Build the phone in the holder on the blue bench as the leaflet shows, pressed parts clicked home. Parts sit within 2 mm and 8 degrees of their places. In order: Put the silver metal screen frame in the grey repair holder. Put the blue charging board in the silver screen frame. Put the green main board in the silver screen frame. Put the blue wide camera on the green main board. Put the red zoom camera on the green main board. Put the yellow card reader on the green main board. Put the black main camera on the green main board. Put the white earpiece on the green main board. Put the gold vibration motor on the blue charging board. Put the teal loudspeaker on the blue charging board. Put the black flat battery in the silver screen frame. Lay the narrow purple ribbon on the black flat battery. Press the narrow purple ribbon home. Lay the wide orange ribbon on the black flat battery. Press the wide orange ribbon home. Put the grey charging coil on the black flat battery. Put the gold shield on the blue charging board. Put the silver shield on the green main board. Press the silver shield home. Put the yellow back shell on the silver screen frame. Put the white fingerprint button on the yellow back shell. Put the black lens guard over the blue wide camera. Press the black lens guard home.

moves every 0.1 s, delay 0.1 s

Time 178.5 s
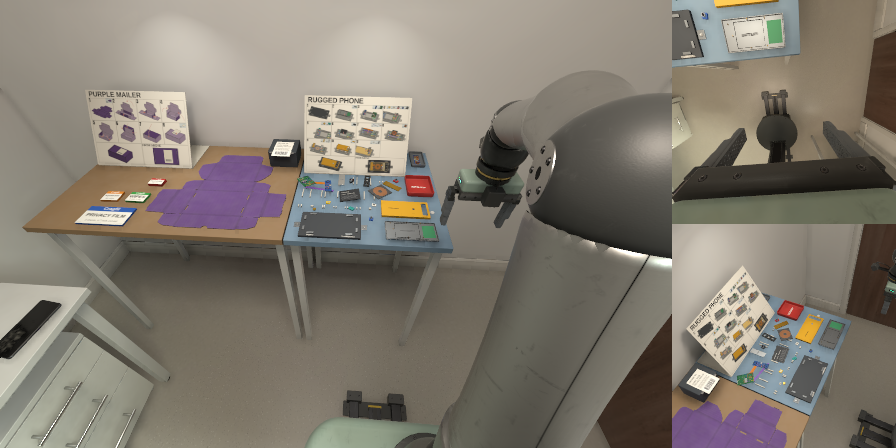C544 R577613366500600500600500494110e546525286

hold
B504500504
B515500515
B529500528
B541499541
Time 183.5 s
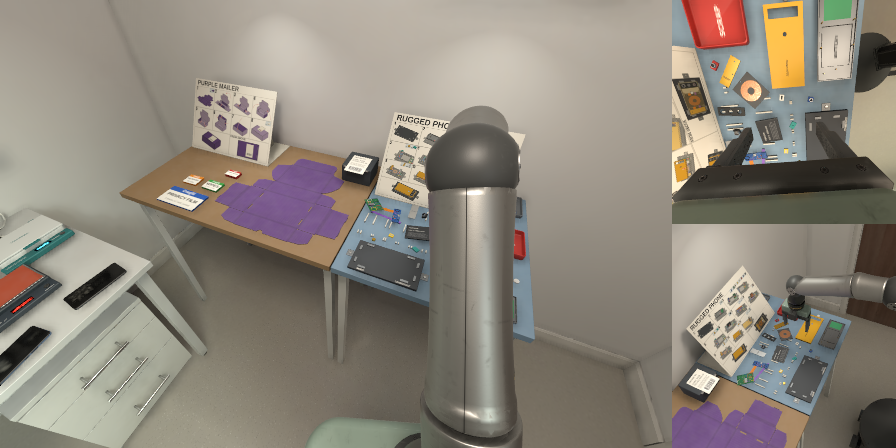C544 R582634394500600500461500408090e541545320

R505501498
hold
hold
R504507488
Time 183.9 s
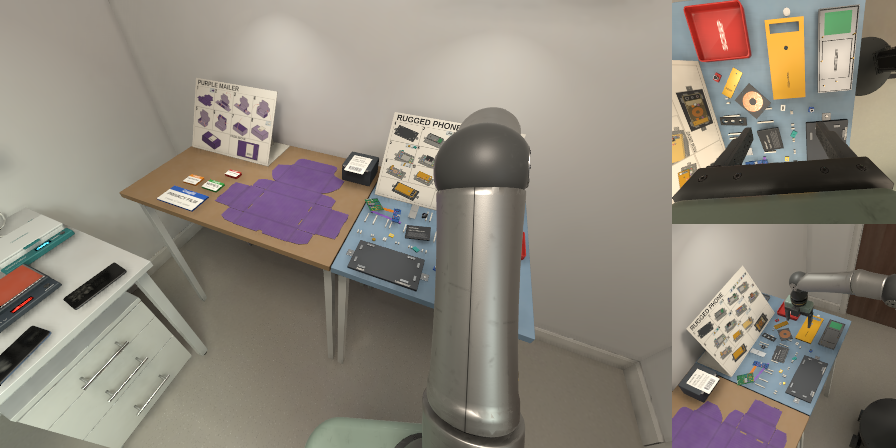C544 R587635392500600500461500408090e542545320

R509515474500500501500
R514519465
R515522461
R516525456
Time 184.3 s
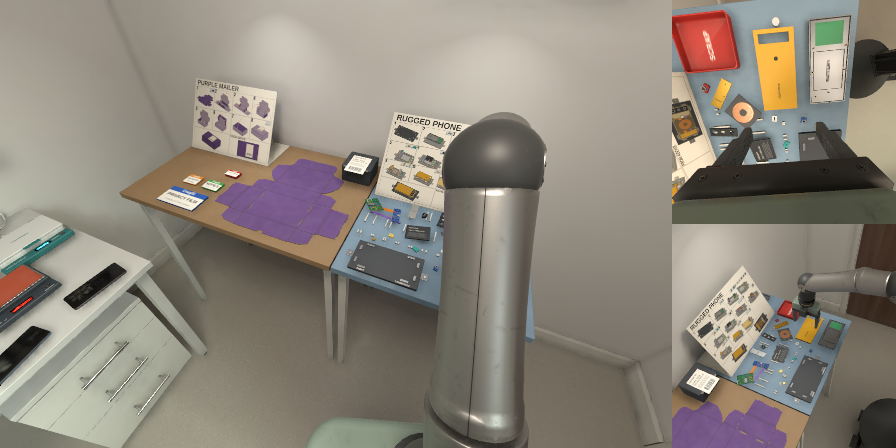C544 R592642380499600500461500408090e545541315

R517526454
R516526456
R515525459
R513523465
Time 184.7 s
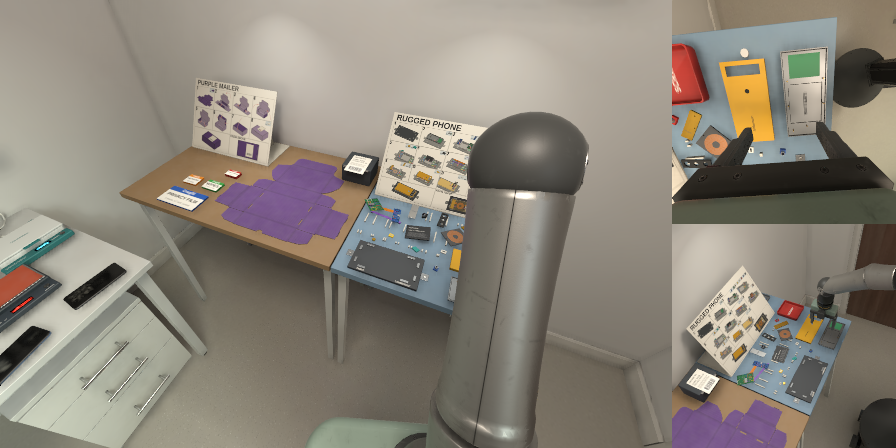C544 R599654361499600500461500408090e550538310

R510519473
R506511486
R502503496
hold
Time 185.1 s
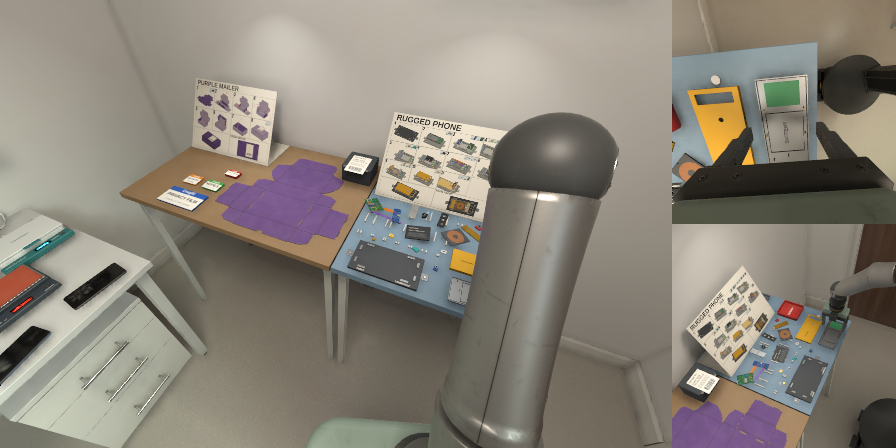C544 R603660351499600500461500408090e553538310

hold
R494510502500500499500
R489520504
R491520503
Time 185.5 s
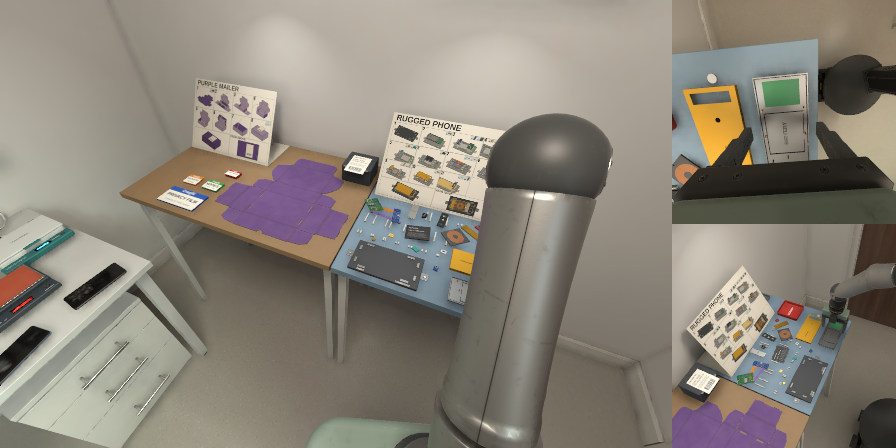C544 R601663352500600500461500408090e553539311

R498515501
R500510500
R500506500
hold
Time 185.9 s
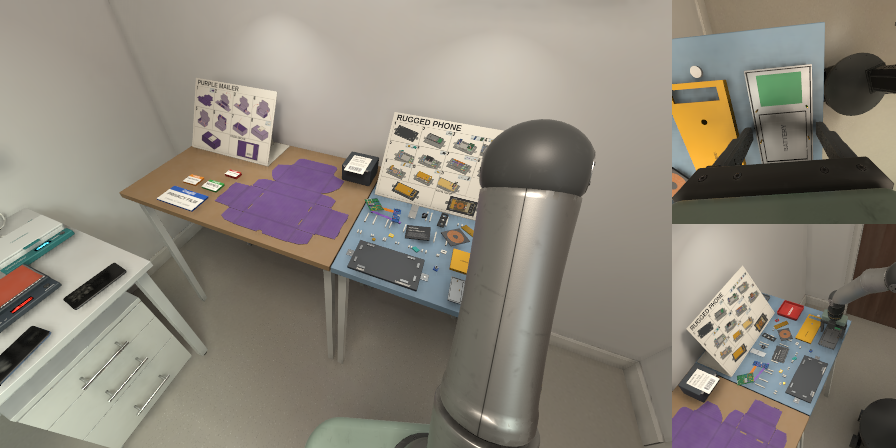C544 R600670352500600500461500408090e554542315

hold
hold
R500500500500500500482
hold
hold
